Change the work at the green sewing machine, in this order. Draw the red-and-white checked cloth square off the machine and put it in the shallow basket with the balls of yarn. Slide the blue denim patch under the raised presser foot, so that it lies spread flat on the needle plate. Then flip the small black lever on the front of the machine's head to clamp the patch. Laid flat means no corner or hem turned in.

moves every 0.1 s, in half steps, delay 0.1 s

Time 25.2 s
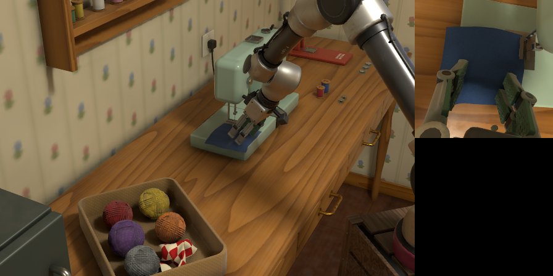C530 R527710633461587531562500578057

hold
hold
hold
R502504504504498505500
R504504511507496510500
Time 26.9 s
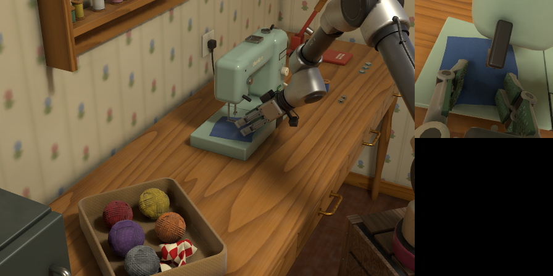C530 R532710648433564538550500587057

R507504518
hold
R498504499502500501500
hold
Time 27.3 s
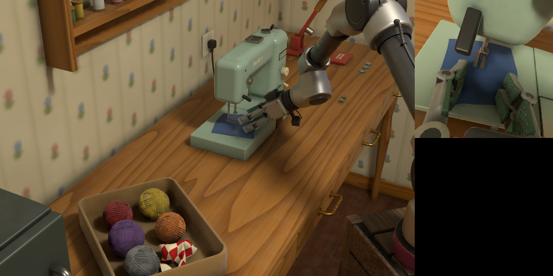C530 R533710651430560538548500588057

R500504497
R500502497
R503492492
R507480488502500501490
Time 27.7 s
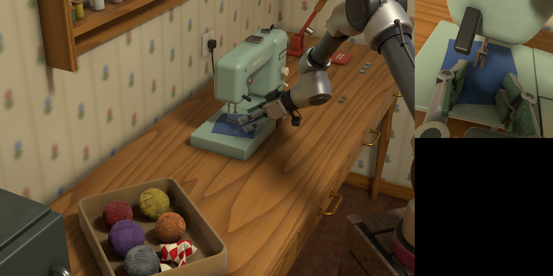C530 R534709651430560539548500588057

R507472478504500505490
R506476469506500509460
R502478464506500512460
R500478467506500512460
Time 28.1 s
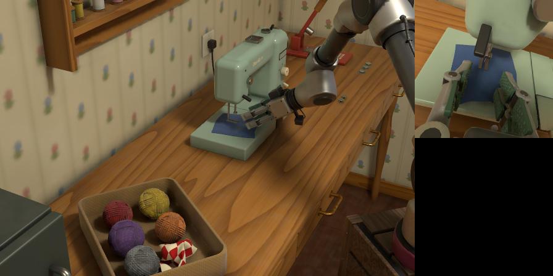C530 R535704645427554541548500587025

R494478481506498509475
R490478493504498505500
R490486497
R495494496
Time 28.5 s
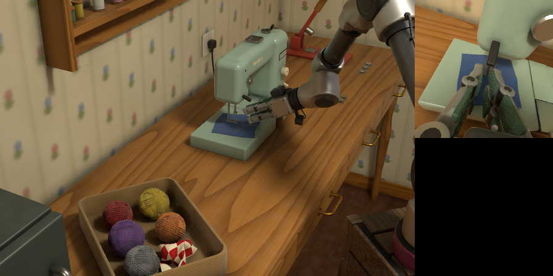C530 R534700643424550542548499588000

hold
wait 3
R500498497
R500494497
R501490496
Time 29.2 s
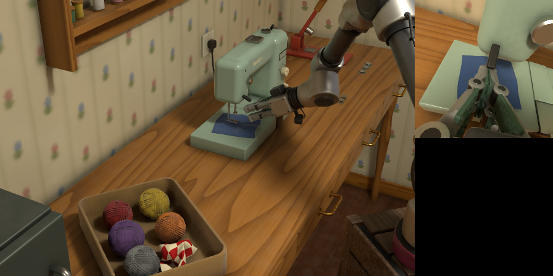C530 R534700643424550542548500588000

R501490496
R501490496
R501490496
R501490496
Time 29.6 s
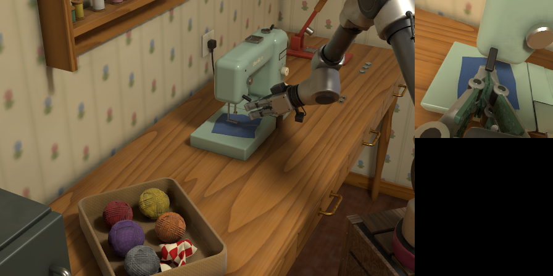C530 R534697643424550542548500588000

R501490496
R501490496
R500488497
R500488497
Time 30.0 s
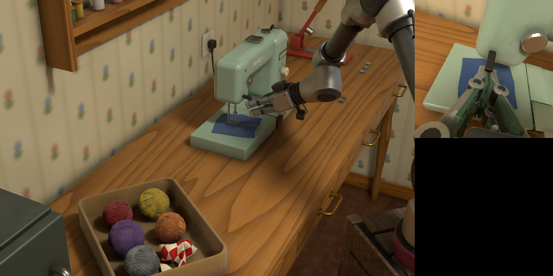C530 R535695642424550542548500588000

R501488496
R501490496
R502490497
R502492497
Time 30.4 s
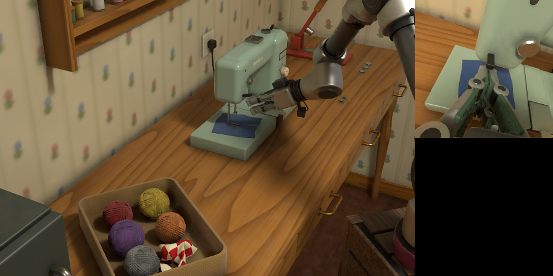C530 R535693642424550542548500588000

R501492496
R502494494
R505496494
R508500493
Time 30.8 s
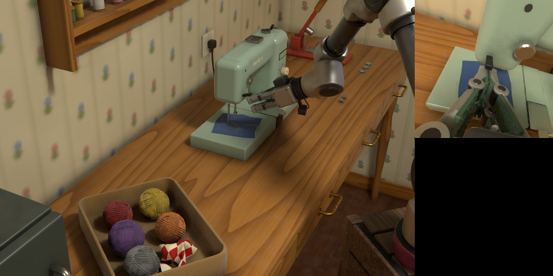C530 R536692642424550542548500588000

R509502492
R510502490
R509502492
R509502492
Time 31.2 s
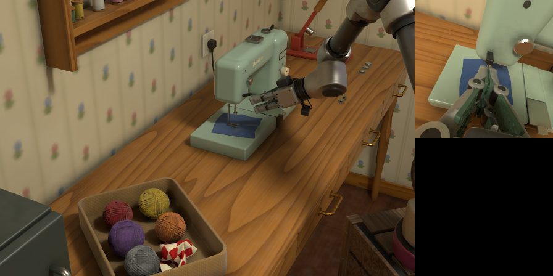C530 R538692641424550542548500588000

R509500492
R509500492
R509500492
R509502492
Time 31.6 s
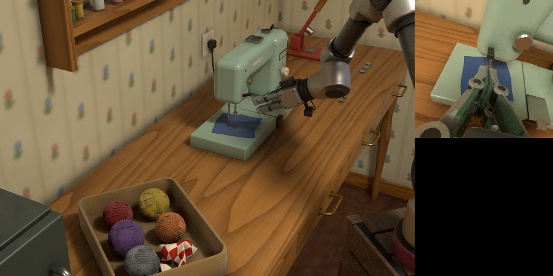C530 R540692639424550542548500588000

R508500493
hold
hold
R501498496500500500540
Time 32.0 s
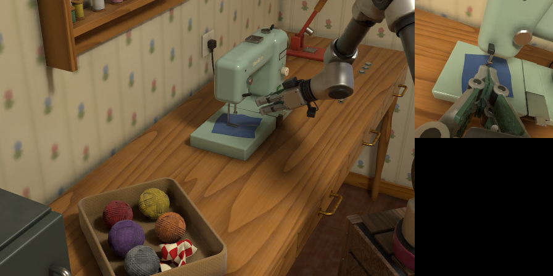C530 R542692639424550542548500588000

R514490488498500496540
R530476480494500491540
R547460470491500486540
R559454464489500482540
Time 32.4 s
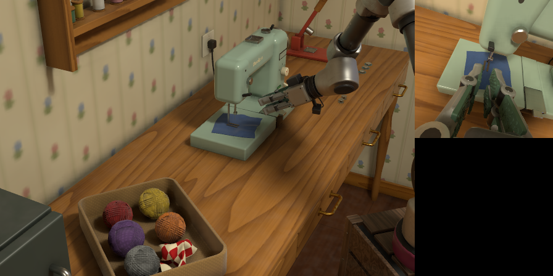C530 R548687635427556540548500588035

R564448461490500480540
R563450462490500480528
R554458468490500483500
R541468476492500484500
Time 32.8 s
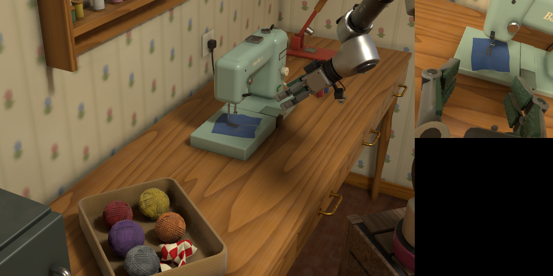C530 R561677628435567535548500588080

R521482486
hold
R500502497
hold
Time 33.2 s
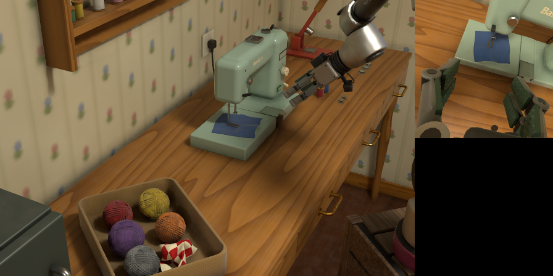C530 R564675627438570534548500588080

hold
hold
hold
hold
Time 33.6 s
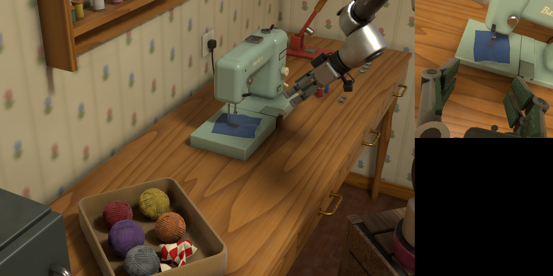C530 R564675627438571534548500588080

hold
hold
hold
hold
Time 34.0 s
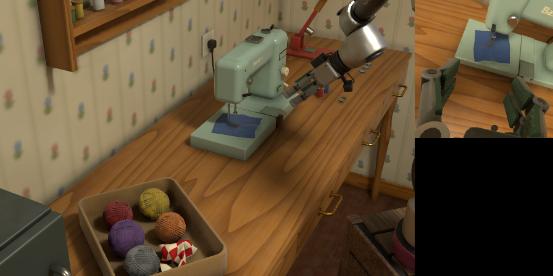C530 R564675627438571534548500588080

done
